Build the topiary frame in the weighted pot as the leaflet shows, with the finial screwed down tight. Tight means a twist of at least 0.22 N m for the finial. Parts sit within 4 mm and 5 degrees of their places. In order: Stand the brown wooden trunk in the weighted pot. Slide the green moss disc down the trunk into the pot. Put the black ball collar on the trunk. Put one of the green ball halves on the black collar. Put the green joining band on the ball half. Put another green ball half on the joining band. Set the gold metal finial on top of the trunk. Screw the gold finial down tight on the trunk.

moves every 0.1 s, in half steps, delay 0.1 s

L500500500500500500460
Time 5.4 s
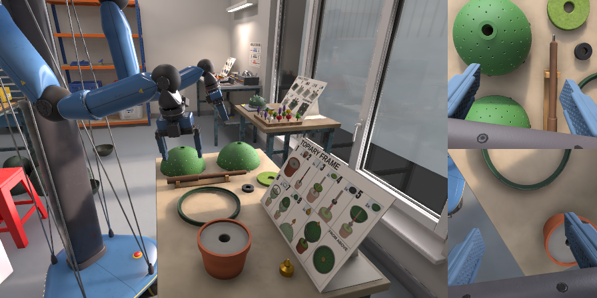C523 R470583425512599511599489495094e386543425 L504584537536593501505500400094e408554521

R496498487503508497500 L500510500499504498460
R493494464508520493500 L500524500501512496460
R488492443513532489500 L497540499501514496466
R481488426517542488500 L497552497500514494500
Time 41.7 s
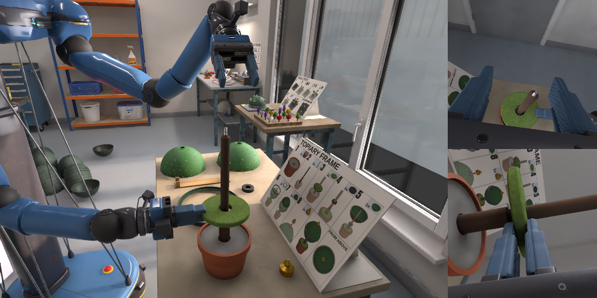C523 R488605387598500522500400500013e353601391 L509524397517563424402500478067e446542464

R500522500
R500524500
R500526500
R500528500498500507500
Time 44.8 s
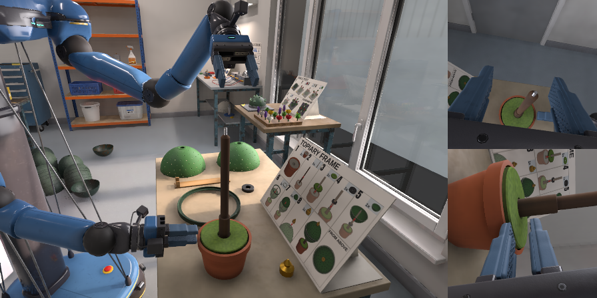C523 R483621385597514522513401503020e349601392 L509524396517563424402500478067e446542464

hold
R477488495503500501500 L502506506500498500500
R457478489506500505500 L505520515501496502514
R456484487513500508500 L513544534501490502500
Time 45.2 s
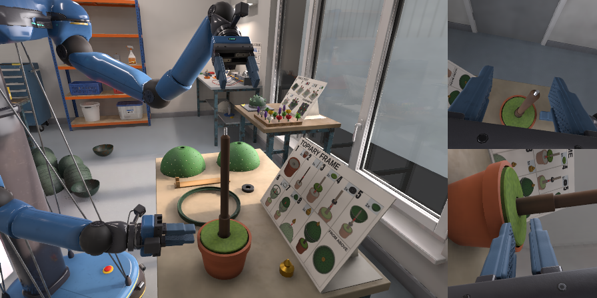C523 R480619384596514522514401502020e348602392 L510525397518563424403500477067e446543464

R465492488519498513500 L522566550501486502500
R474500489522498518500 L530582562501482504500
R476504489527500521500 L532592569501478504500
R476504489528502523500 L530596570501478504500
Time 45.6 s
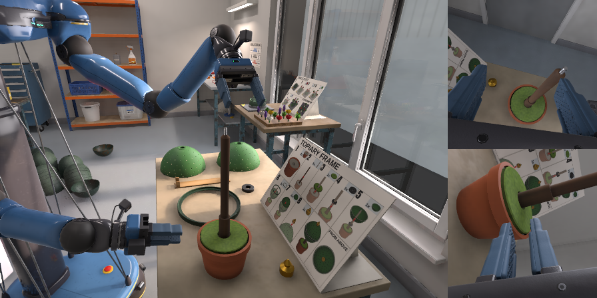C523 R472618382594522526526404487020e342602393 L515541409525564427406498466081e443553471

R473502488526502523500 L527594573501478504500
R474502489526504523500 L523592572501476502500
R474502489526506523500 L523594574501476502500
R474502489527506525500 L522594575501476502500
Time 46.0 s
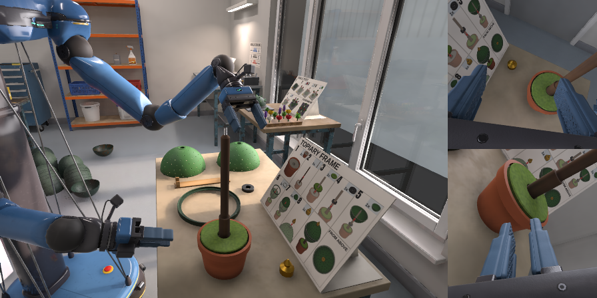C523 R466619379590532529541415467020e340602394 L521562425536565433414496450081e437567480

R474502489527506527500 L520592578501474502500
R474502489527508527500 L518592576500474500500
R471502488525510528500 L514592577500474500500
R471500488525510528500 L511590581500474500500
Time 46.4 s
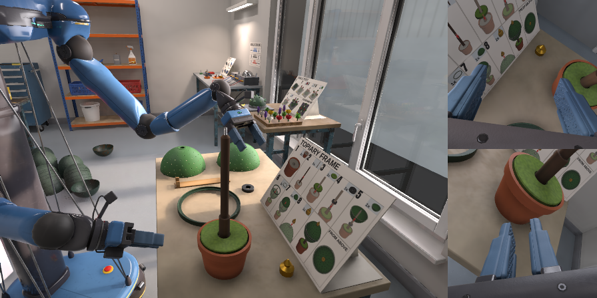C523 R460619377584544532554434448020e339602394 L525583442548565441425495434081e428579488

R471500488525512528500 L509590581501472497500
R470500491524514528500 L507590582501472497500
R470500491524516530500 L505590582501472497500
R467500489524516530500 L501590584501472497500
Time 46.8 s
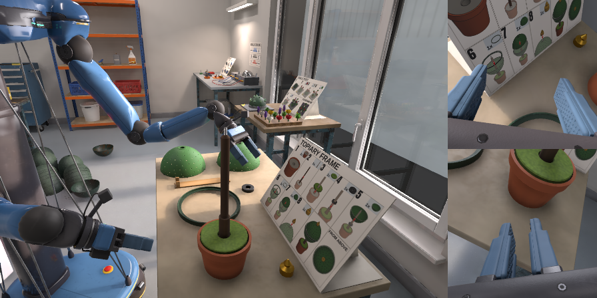C523 R453619374577555533560459431020e340602393 L527603461560565453441496420081e417587494

R467500489524516530500 L499588584501472496500
R468498491522518531500 L495586585500472494500
R468498491520518531500 L493584584503472495500
R472498492519516526500 L493570571503474495500
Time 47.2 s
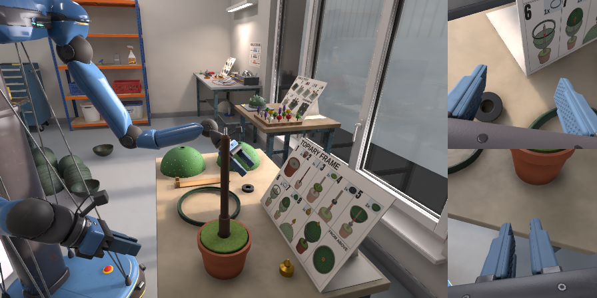C523 R446619372567566534556486418020e341602392 L527623480570563467459498409081e407593498

R479500494514514519500 L494552554501480496500
R489500497507508510500 L496528528501490497500
L499508509
hold
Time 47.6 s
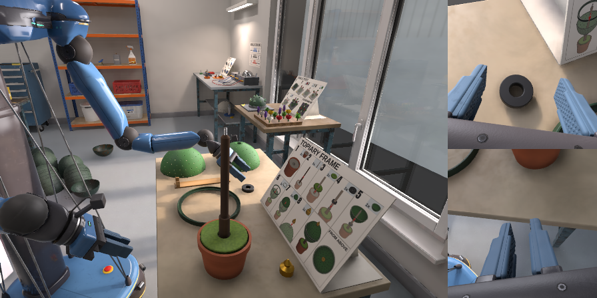C523 R442619371562570535549500413020e342602392 L526633489575561476470500405081e402596500

hold
L510524497
L517550495
L517554495
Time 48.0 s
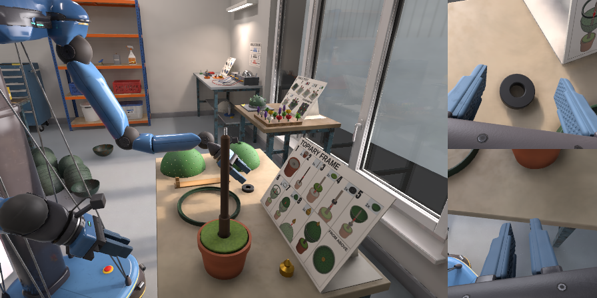C523 R442619371562570535550500413020e342602392 L527637489575562476470500405081e403595500

L513546496
L510538497
L506526498
L502514499500498500500
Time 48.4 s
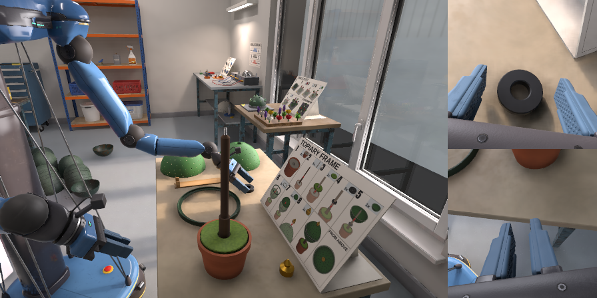C523 R442619371562570535550500413020e342602392 L530647488575562476470500405081e408593500

hold
hold
L500498500500500500460
L500500500500500500460
L500500500500500500460
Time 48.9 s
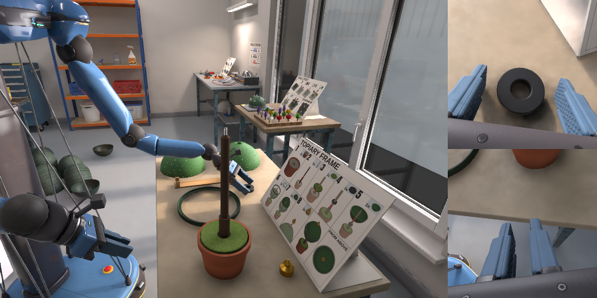C523 R442619371562570535550500413020e342602392 L530648488575562477471500404081e408593500

L500498500500500500460
L500498500500500500460
L500500500500500500490
L500500500500500500490
